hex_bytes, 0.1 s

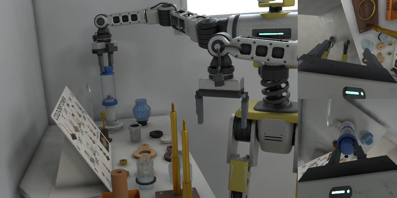R -205 263 1660, 0 100 0, 68 0 73, 41. L 179 319 977, 0 100 0, -89 0 46, 110. Base. Camera 1307, -2 24 97, 100 6 0

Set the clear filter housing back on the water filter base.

8028028CB7FF80180BB83800800800800800800000800800800
